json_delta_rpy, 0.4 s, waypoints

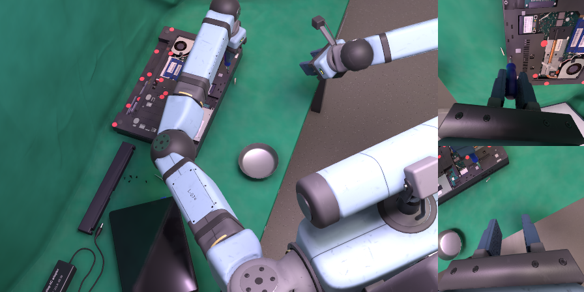R 597 -127 920, 61 29 -74, 43 -91 0, 36. L 754 44 876, 0 0 -100, 85 53 1, 19. Camera -217 434 2236, 46 -16 -87, -41 -91 -4

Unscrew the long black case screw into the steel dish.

{"right": {"position": {"x": 0.3, "y": 0.0, "z": -0.4}}, "left": {"position": {"x": -0.3, "y": -0.4, "z": 3.5}, "rotation": {"roll": -0.5, "pitch": 0.2, "yaw": -28.5}, "grip": 0.00}}
